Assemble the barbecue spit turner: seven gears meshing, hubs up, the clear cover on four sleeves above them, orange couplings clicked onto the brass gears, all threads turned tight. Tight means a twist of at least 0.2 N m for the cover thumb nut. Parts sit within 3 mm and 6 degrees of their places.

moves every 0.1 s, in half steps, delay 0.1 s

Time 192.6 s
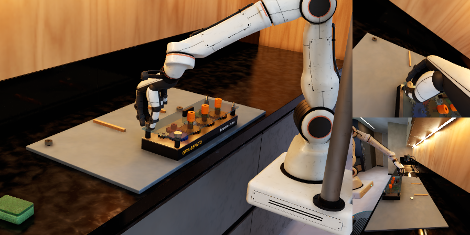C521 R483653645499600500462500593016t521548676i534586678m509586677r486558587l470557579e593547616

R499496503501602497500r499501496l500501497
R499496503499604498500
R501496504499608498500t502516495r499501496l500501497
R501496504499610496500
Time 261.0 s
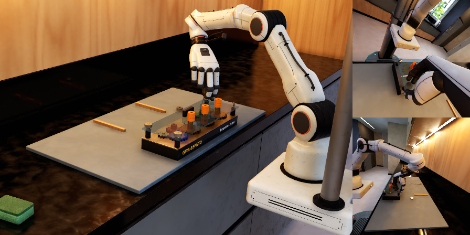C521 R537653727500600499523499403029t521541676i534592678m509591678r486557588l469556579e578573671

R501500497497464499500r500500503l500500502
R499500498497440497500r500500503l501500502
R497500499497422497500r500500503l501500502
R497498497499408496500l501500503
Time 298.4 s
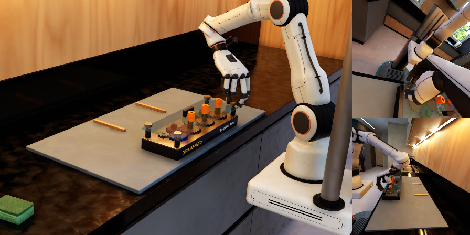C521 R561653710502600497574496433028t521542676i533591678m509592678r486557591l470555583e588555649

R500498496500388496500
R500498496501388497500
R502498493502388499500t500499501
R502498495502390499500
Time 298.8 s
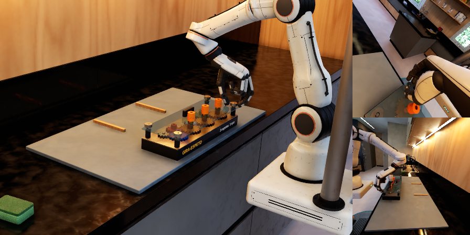C521 R561653710505600500599495510028t521542676i533591678m509592678r486557593l469556584e595548633

R502498495502388499500
R502500495502392499500
R504500494503398501500t499502500i500498500m500498500
R505500496503404501500t499505500i500495500m500495500
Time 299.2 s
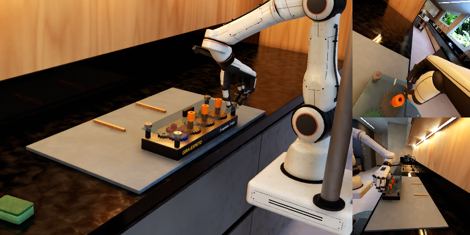C521 R561653709504600503561495579028t522542677i533591678m509592678r486557594l469556584e615544614

R505500496503408501500t499505500
R503500497503420501500t499505500i500495500m500495500
R505500496501438502500t499499500i500495500m500499500
R504500499503472501500i500495500
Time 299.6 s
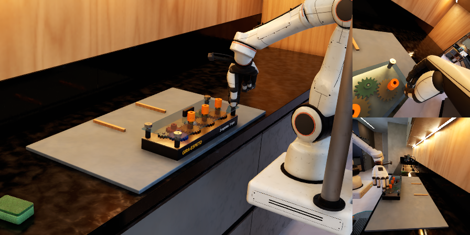C521 R561653709501600504502495600019t523547677i534586678m509587678r486557594l469556584e626547600

R503502501503516501500t499508498i499496499m500495498
R498502501501554502500t501522493i498490496m499490496r500501497l501500497
R498502501501576502500t504534488i497485494m499484493r500500496l501501496
R498502501500590500500t504536486i497482493m499483492r500500496
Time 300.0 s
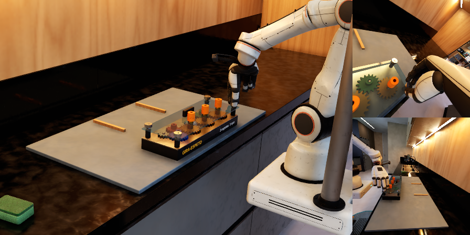C521 R562653709501600505520495598016t521548676i534584678m509586678r486557592l470556583e622545606

R497500503499598498500r500500496l501501496
R498500505499602498500r500500496
R500500504497604499500r500500496l501501497
R500500504497608499500t505535486r499501496l500501497
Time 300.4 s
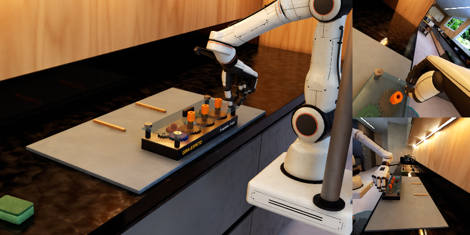C521 R561653709503600505580494559014t520549676i534583678m509585678r486557587l470557578e603545624

R500500504497612499500
R501500504497612499500t506535486r500501496l500501497
R503500503496612500500
R503500503496612501500t509534486m499482492r500501497l500501497
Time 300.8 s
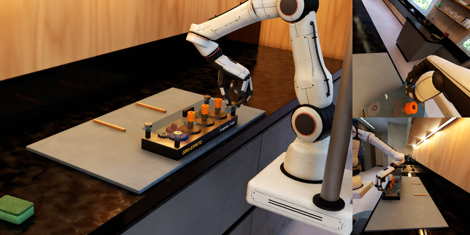C521 R561653710506600500598495481014t517549676i535583678m509586678r486558583l470558575e588552643

R505500502498612501500
R506500498499614503500t514534486i496485494r499502498
R503500497499612503500t514534487i496488495m498479490
R502498495499608503500
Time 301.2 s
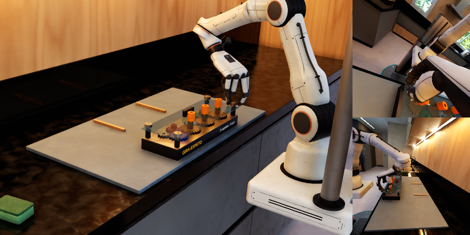C521 R562653710504600496551495414013t514550675i535581677m510588679r486559580l469559573e589557656

R503498497499584503500t517533487i496486495r500502499
R503498497500562504500
R502498499501532504500t521533487i496483493m500483492
Rt520533487i495480492m500488495
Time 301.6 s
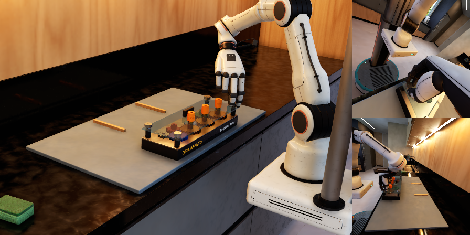C521 R561653710502600494498494400010t513551675i535584678m508581676r486561579l469559572e595557657

hold
Rt521534486
Rt515524492i496486495m500491496
R504498499t502508498i499496499m500497499
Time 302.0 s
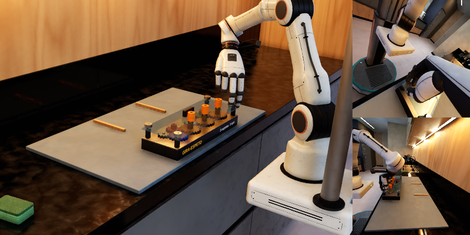C521 R561653710500600495497495400012t517550676i535585678m508582677r486561579l469559572e595556657

R504494499500498500500t496500500i501500500m500500499
R504492499500480500500t497499500i500501500m500501500
R502490499500458500500t498499499i500502499m500501499
R500488500500434500500t499499499i500503500m500501500
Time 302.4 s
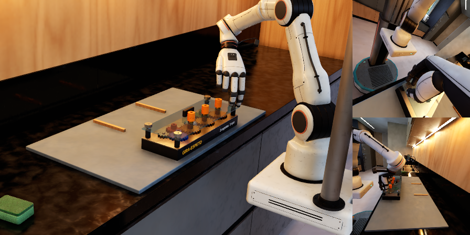C521 R562652710501600495513495401016t514548676i535586678m508584677r486561579l469559572e593557657

R499490498500416500500t501494500i500506500m500506500r500499502l500499502
R497490497501404497500t504492501i499506500m501508501r500498506l501497504
R497488497501398497500t506494501r500495507l501497508
R497490497501398497500t506497501r500498508l501499504
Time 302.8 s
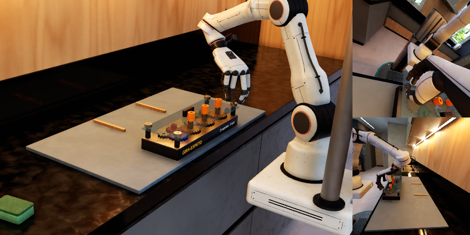C521 R561650710503600497572496431030t517541676i534593678m509592677r486558585l469556577e588555650

R498494494501398497500l500500502
R498500494501404497500r500500506l500500502
R500508496501416497500t501500500r500500503
R500512496501436497500r500500503l500500502
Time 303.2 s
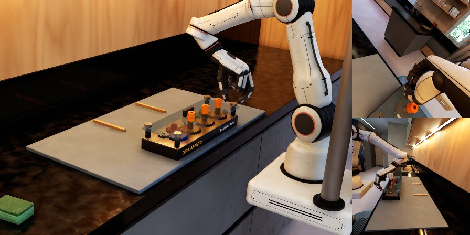C521 R561650710505600500600495495031t521540677i534593678m509593677r486557592l469556581e591550637

R501514497502458499500t501504500i500497500m500498501r500500502l501499504
R502514499500478500500t500506500i500495500m500496500
R502512499m500496500
R502506499500502500500t500505500i500495500m500495500
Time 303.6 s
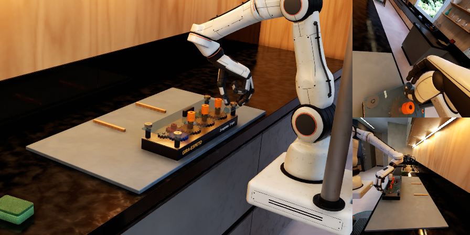C521 R561653710506600501599494515023t521545677i534589678m509589678r486557594l470555584e594548634

R502502499500508500500t500505500i500495500m500495500
R502502499500518500500i500495500m500499500
R503502501500536500500t500500499i499498500m500501500
R503502501500566500500t502514496i498494498m500492497r500500498l500501498
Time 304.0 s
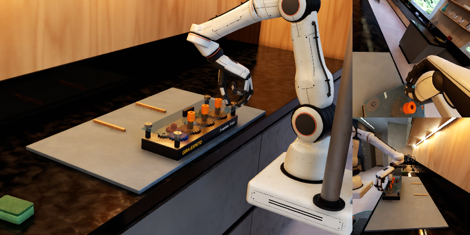C521 R561653710505600500600495500019t520546677i534585678m509588678r486557594l470555584e592550637

R503502501500594500500t504528490i497488496m499485494r500500496l501500496
R503502503500608500500t505537485i497483493m499482492l501501496
R503500501498608501500t507535486r500500496l501501496
R504500500498610501500t511534487i497484494m499483492r500500496l501501496
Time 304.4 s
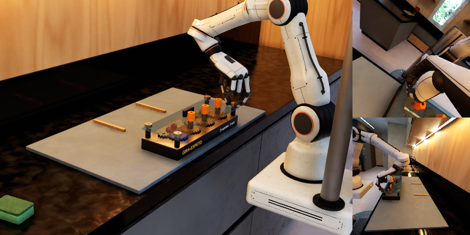C521 R561653710505600498574495433012t513551675i535583677m509586678r486557590l470556580e587556651

R506498498499608503500t515533487m499482492r500500496
R506498498500608504500t518533488r499501496l500501497
R506498500500596504500t519532487i495483493m500487494r499501496l500501497
R507496502501558502500t514531488i496484494m500489495r499501496l500501497
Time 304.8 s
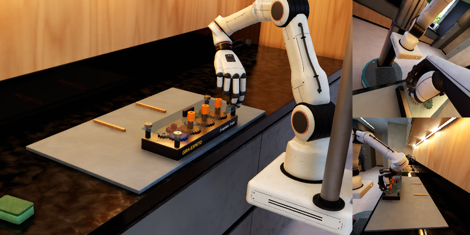C521 R561654710502600494506494400007t511554674i535585678m508579675r486558585l470558576e593557657

R509496501
Ri496482493r500501497l500501498
hold
Rt511520494i497487496m500494497
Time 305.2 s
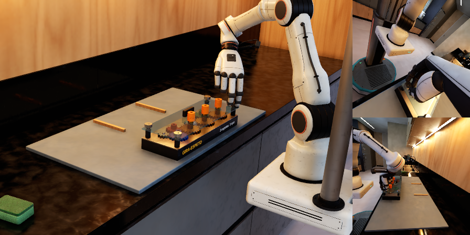C521 R561654710500600494497494400005t510555673i535585678m508578675r486558581l469559573e595557657

R509494501t503506499i499496499m500498499r500500501l500499501
R509492501500496500500t500499500i500501500m500501500
R509490501500480500500t501499500i500501500m500501500
R507488502502458499500t502499500i500502500m500501500
